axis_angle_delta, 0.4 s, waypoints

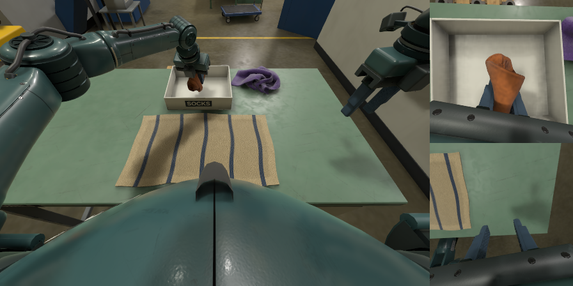R 371 -318 1020, 1 0 -100, 17 -99 0, 45. L 673 65 892, 38 -10 -92, -25 -97 0, 20. Base. Head 0 54. Camera 102 0 1265, 58 0 -81, 0 -100 0

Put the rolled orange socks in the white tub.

right position: 0.0 0.0 0.0
left position: 0.7 -0.1 -4.7; rotation: -0.18 -0.89 0.42 0.2; gripper: 1.7
